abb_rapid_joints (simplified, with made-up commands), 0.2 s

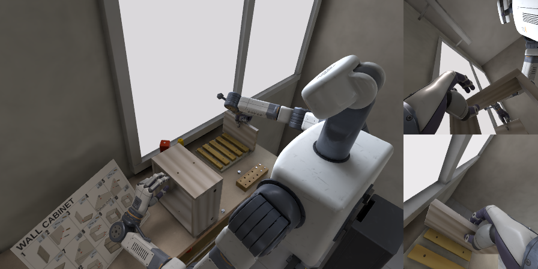R joints 51 38 -53 67 24 -101 108, 615 -432 140, 0 0 -100, -2 -100 0, 10, tips 15 34 124, 23 60 125, 6 60 125, -10 42 56, -22 42 51. L joints 13 16 2 69 140 -94 -91, 483 166 245, 8 -100 -3, -7 3 -100, 36, tips 15 -21 124, 24 -72 125, 6 -73 125, -10 -40 66, -21 -39 60. Torso joints 920. Base. Camera -70 545 1031, 54 -55 -64, -69 -73 4
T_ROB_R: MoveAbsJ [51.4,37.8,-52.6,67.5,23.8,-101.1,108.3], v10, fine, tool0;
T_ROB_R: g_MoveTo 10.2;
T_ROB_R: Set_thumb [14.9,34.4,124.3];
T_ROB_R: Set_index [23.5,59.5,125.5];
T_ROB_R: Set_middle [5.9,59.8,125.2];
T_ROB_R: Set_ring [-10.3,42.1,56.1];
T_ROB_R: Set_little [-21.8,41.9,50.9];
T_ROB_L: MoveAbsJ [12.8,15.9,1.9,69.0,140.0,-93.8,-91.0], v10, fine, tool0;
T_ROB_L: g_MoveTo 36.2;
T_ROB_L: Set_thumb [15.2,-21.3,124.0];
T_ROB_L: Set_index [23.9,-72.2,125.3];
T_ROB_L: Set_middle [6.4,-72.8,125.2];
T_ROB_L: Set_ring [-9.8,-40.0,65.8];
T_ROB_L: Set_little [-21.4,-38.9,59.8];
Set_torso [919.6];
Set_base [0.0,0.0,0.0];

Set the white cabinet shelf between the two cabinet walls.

T_ROB_R: MoveAbsJ [50.5,41.7,-48.9,76.3,28.0,-102.9,107.1], v200, fine, tool0;
T_ROB_R: g_MoveTo 0.0;
T_ROB_R: Set_thumb [18.2,60.9,113.0];
T_ROB_R: Set_index [21.4,45.4,119.9];
T_ROB_R: Set_middle [5.3,46.8,119.2];
T_ROB_R: Set_ring [-10.5,42.4,55.9];
T_ROB_R: Set_little [-21.4,41.9,50.8];
T_ROB_L: MoveAbsJ [9.0,17.4,1.0,72.7,140.7,-86.3,-83.7], v80, fine, tool0;
T_ROB_L: Set_thumb [15.3,-21.1,124.0];
T_ROB_L: Set_index [24.0,-72.2,125.3];
T_ROB_L: Set_middle [6.3,-72.7,125.2];
T_ROB_L: Set_ring [-9.9,-40.0,65.5];
T_ROB_L: Set_little [-21.4,-38.9,59.7];
Set_base [0.1,0.1,0.0];
